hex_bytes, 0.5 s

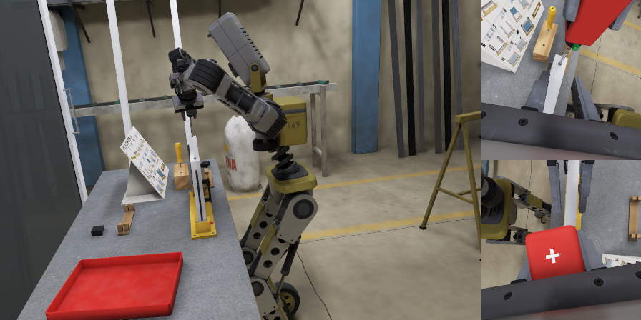R -235 256 1660, 20 84 -51, -92 -1 -39, 42. L -230 309 1587, -12 69 71, 97 -7 24, 32. Base. Camera 1436, -2 31 95, 100 8 0

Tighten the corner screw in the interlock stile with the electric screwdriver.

800800800800800800B59800800800800800800B5A800800800
